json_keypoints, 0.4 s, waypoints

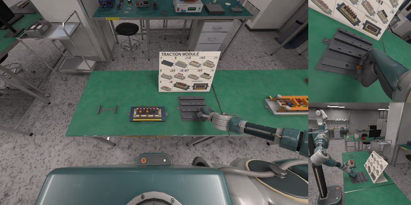R 390 -318 16, 0 14 -99, 97 -25 -3, 2, tips 18 33 106, 18 58 107, 7 43 68, -10 41 61, -21 40 55. Base. Head 0 60. Camera 118 -5 689, 50 0 -87, 0 -100 0
{"arm": {"points": [389.5, -334.5, 135.0, 378.8, -315.0, 16.5, 400.2, -320.5, 15.8], "thumb": [17.6, 33.4, 106.1], "index": [18.4, 57.7, 107.3], "middle": [6.7, 43.3, 68.3], "ring": [-9.5, 41.0, 60.5], "little": [-21.5, 40.0, 54.8]}, "base": [0.0, 0.0, 0.000], "head": [0.002, 1.050]}

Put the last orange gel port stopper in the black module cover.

{"arm": {"points": [390.8, -323.8, 179.8, 380.9, -304.6, 61.3, 400.5, -309.5, 60.6], "thumb": [17.6, 34.9, 104.9], "index": [18.5, 55.1, 106.0], "middle": [6.7, 43.3, 68.7], "ring": [-9.6, 41.1, 60.3], "little": [-20.7, 39.5, 54.9]}}
